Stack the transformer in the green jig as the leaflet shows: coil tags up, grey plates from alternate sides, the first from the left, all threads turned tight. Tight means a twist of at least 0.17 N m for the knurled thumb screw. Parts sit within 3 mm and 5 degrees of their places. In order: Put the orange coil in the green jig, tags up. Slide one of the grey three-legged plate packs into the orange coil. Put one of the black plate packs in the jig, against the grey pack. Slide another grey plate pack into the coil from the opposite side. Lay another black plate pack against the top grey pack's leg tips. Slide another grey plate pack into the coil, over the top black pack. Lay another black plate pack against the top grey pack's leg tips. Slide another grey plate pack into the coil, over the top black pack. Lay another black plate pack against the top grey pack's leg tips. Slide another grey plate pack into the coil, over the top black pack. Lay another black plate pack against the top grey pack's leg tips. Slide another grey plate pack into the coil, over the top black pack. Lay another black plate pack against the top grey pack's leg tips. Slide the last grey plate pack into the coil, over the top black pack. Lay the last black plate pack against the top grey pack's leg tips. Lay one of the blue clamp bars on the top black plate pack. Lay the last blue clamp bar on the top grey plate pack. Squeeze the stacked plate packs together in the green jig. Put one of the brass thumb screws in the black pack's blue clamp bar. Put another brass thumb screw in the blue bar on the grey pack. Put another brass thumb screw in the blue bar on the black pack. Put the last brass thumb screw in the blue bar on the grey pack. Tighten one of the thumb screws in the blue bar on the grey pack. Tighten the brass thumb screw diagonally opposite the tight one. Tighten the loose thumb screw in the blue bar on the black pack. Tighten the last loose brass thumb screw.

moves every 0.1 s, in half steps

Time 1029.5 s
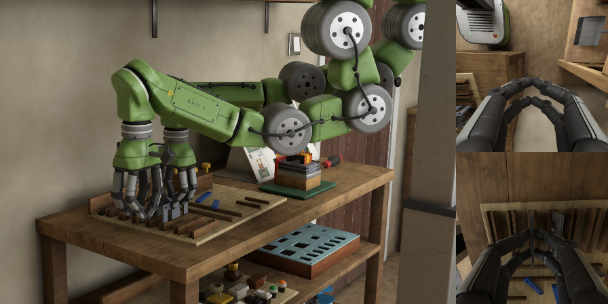C513 R474618622500600500416500554000t519494645i518508646m482508646r482494646e549546639 L461601552500600500441500419000t519507645i518494646m482493646r482506646e533561569

R504496500
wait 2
R504488500
R504478500
R504468500
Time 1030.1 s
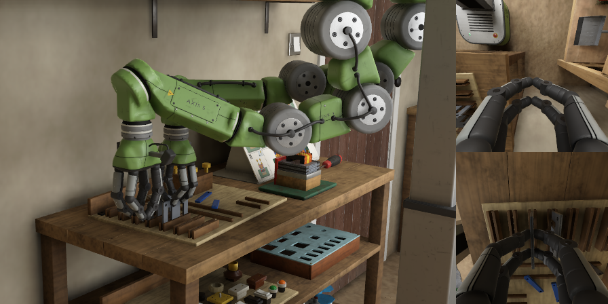C513 R474616622500600500416500554000t519494645i518508646m482508646r482494646e550545639 L461601552500600500441500419000t519507645i518494646m482493646r482506646e533561569

R504462500
R504466500
R503474501
R503486501
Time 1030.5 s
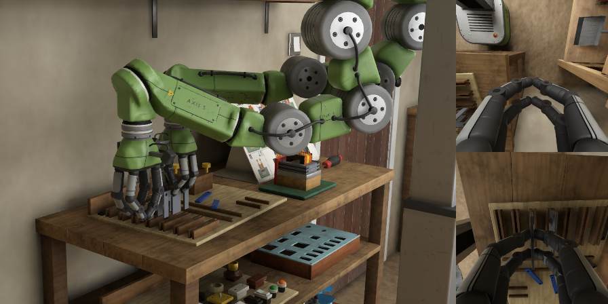C513 R474609622500600499416500554000t519494645i518508646m482508646r482494646e550542639 L461601552500600500441500419000t519507645i518494646m482493646r482506646e533561569

R503492501
hold
hold
hold
B500497500
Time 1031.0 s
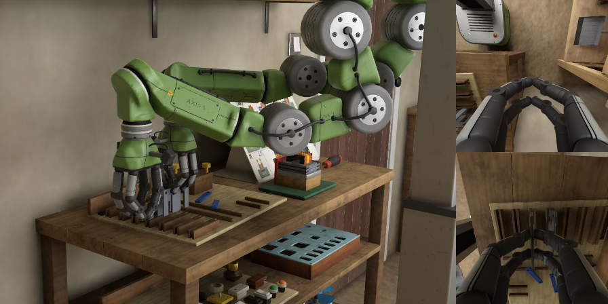C513 R474609622500600499416500554000t519494645i518508646m482508646r482494646e550542639 L461601552500600500441500419000t519507645i518494646m482493646r482506646e533561569

B500489500
B501477500
B501465500
B501454500
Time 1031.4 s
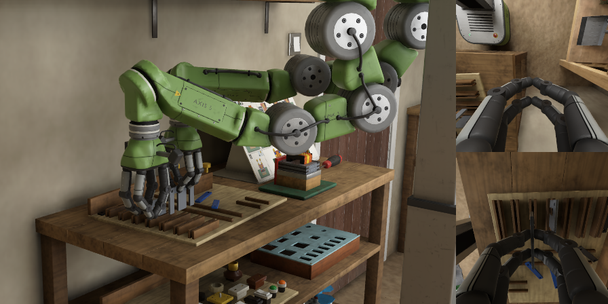C513 R479609628500600500416500554000t519494645i518508646m482508646r482494646e555542647 L466602558501600501441501419000t519507645i518494646m482493646r482506646e539561576

Rt500528481 B501446500
B501441500
B501438500
B501437500
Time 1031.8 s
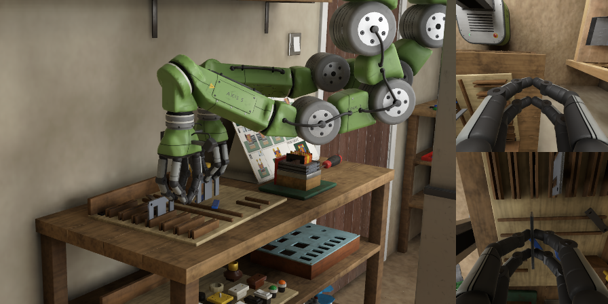C513 R495609651500600499416500554000t519494645i518508646m482508646r482494646e570542667 L482601580500600500441500419000t519507645i518494646m482493646r482506646e553561597

B501439500
B501444500
B501450500
B501458500
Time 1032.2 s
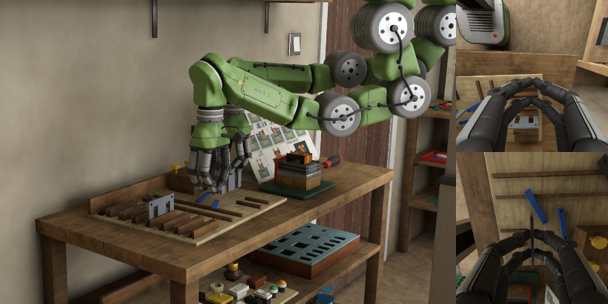C513 R509608671500600499416500554000t519494645i518508646m482508646r482494646e584542688 L496601601500600500441500419000t519507645i518494646m482493646r482506646e568562617

B501468499
B501480500
B500492500
hold
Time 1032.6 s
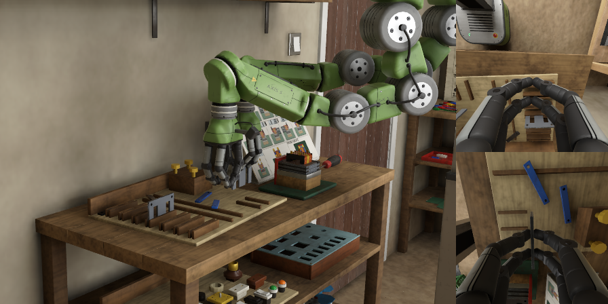C513 R515608680500600499416500554000t519494645i518508646m482508646r482494646e590542696 L502601609500600500441500419000t519507645i518494646m482493646r482506646e573562625

hold
hold
hold
hold
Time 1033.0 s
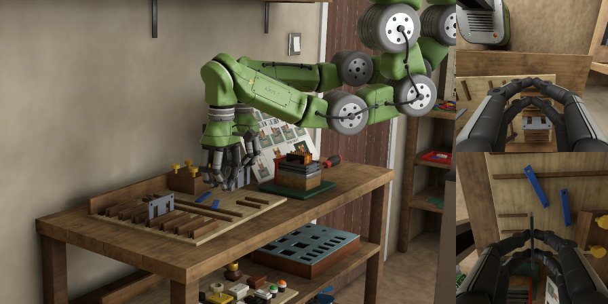C513 R514609678500600500416500554000t519494645i518508646m482508646r482494646e590542696 L501602608501600500441501419000t519507645i518494646m482493646r482506646e573561625

hold
hold
hold
hold
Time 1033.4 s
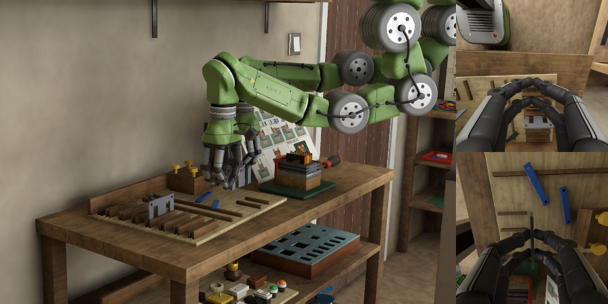C513 R514609679500600499416500554000t519494645i518508646m482508646r482494646e590542696 L501601609500600500441500419000t519507645i518494646m482493646r482506646e573562625

R504488500498496505500
R510478506497492513500e529524508
R515464512496486522500e550540515
R523454518495478530500e569548521
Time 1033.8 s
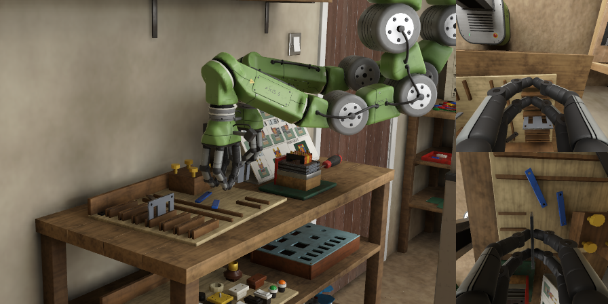C513 R515604679490599497413493549000t519494645i518508646m482508646r482494646e597547698 L501602608501600500441500419000t519507645i518494646m482493646r482506646e573562625

R532448527494472537500e586554528
R538448534492470542500
R546454542492468545500
R551464548492466547500
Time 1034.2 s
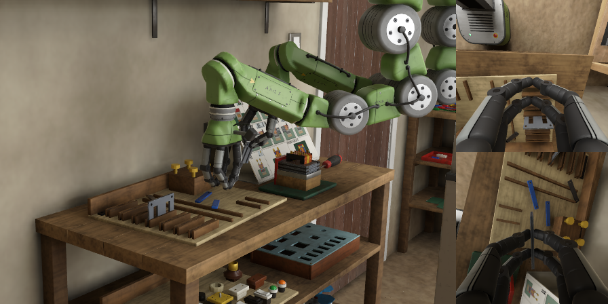C513 R522593686461591486411467530000t519494645i518508646m482508646r482494646e619560705 L501601608501600500441501419000t519507645i518494646m482493646r482506646e573562625

R554476553492466545500
R556484557492468545500t500528482m500459467
R557490558492468547500
R557496558492468547500
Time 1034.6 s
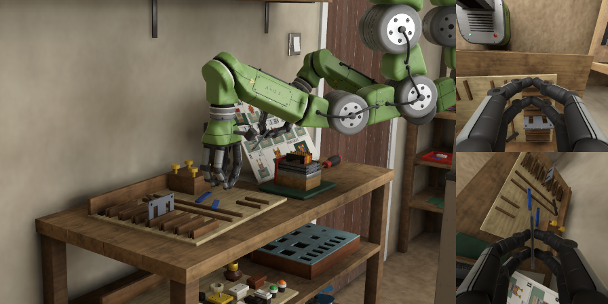C513 R533588698438572468423438511000t519494645i518508646m482508646r482494646e644572712 L501601608501600500441500419000t519507645i518494646m482493646r482506646e573562625

R557502558492468545500
R557506558490466546500
R555508559491466548500
R553508560491468548500 Lm500504499
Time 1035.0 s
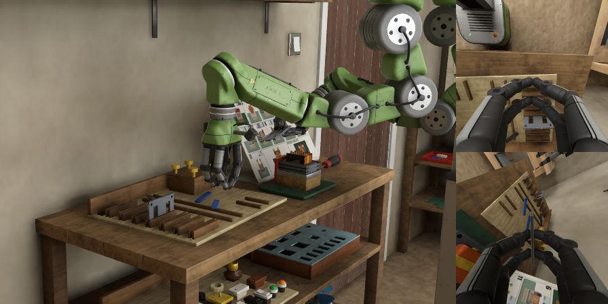C513 R546588710428545447447415499000t519494645i518508646m482508646r482494646e658578710 L501601608500600500441500419000t519507645i518494646m482493646r482506646e573562625

R555510559491468548500
R556512561491468548500
R558516565491470543500
R560520568492474538500
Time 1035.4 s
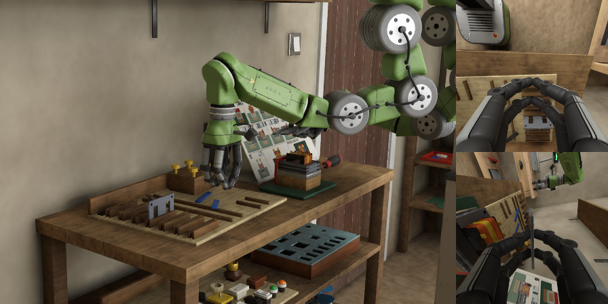C513 R558590723432517428480402497000t519494645i518508646m482508646r482494646e654582713 L501601608500600500441500419000t519507645i518494646m482493646r482506646e573562625

R564526568494478532500
R568532566496484522500
R561544558497490513500
R550556544498494505500
